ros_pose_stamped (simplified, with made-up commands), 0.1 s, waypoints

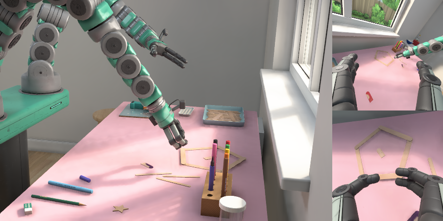R 729 -113 66, 54 23 -81, 19 -97 -15, 30, tips 0 -24 129, 12 23 131, -12 23 130. L 592 257 280, 63 -74 -26, -65 -67 35, 126, tips 0 75 145, 12 -74 147, -12 -74 147. Camera 956 -1428 545, -21 94 -27, 97 22 3
right_pose: {position: {x: 0.7291, y: -0.1128, z: 0.0665}, orientation: {x: -0.948, y: -0.067, z: -0.294, w: 0.101}}
right_gripper: {position: 0.0301}
right_thumb: {thumb_x: 0.0000, thumb_y: -0.0243, thumb_z: 0.1292}
right_index: {index_x: 0.0115, index_y: 0.0231, index_z: 0.1305}
right_middle: {middle_x: -0.0115, middle_y: 0.0226, middle_z: 0.1305}
left_pose: {position: {x: 0.5922, y: 0.2568, z: 0.2799}, orientation: {x: 0.768, y: -0.195, z: 0.497, w: 0.353}}
left_gripper: {position: 0.1261}
left_thumb: {thumb_x: 0.0000, thumb_y: 0.0752, thumb_z: 0.1454}
left_index: {index_x: 0.0115, index_y: -0.0741, index_z: 0.1465}
left_middle: {middle_x: -0.0115, middle_y: -0.0741, middle_z: 0.1465}

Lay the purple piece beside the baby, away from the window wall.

right_pose: {position: {x: 0.7078, y: -0.1295, z: 0.0642}, orientation: {x: -0.931, y: -0.009, z: -0.338, w: 0.135}}
right_gripper: {position: 0.0300}
right_index: {index_x: 0.0115, index_y: 0.0232, index_z: 0.1304}
right_middle: {middle_x: -0.0115, middle_y: 0.0233, middle_z: 0.1304}
left_pose: {position: {x: 0.5921, y: 0.2569, z: 0.2800}, orientation: {x: 0.769, y: -0.195, z: 0.497, w: 0.352}}
